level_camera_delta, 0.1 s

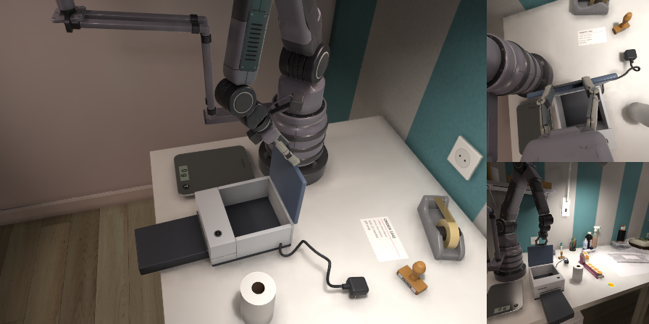R 96 542 599, 56 81 17, 29 0 -96, 50. Camera 1525, 0 69 72, 100 0 0

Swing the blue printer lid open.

R506503502500500500510
